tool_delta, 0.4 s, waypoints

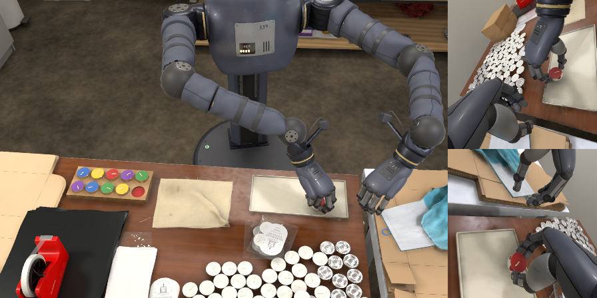R 199 997 668, -2 100 -2, 62 0 -78, 30, tips 15 25 124, 24 70 125, 6 69 125, -9 41 61, -21 40 55. L 323 939 630, 0 100 0, 83 0 55, 25, tips 15 -27 124, 21 -67 125, 4 -67 125, -12 -68 122, -28 -70 109. Base. Camera 1032, -4 76 65, 100 5 0

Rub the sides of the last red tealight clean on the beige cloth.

R452459475497473493486t501510498i499495499m500496499r500501495l500501497 L552422503500500500501t500500500i500500500m500500500r500500500l500499500 B500500500
